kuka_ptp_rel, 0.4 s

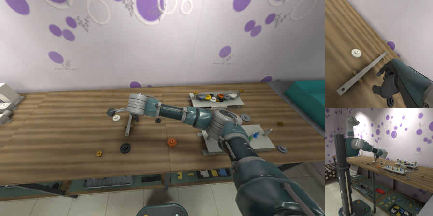R joints 63 16 -77 99 32 -81 63, 544 103 69, -1 0 -100, 97 25 -1, 17, tips 15 24 125, 15 69 125, 7 44 74, -10 40 66, -22 39 60. Torso joints 672. Base. Camera 133 -8 592, 67 -5 -74, -7 -100 0

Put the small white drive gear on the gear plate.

PTP_REL {A1 1.84, A2 -15.46, A3 -1.88, A4 -21.17, A5 -1.07, A6 5.79, A7 -1.44}
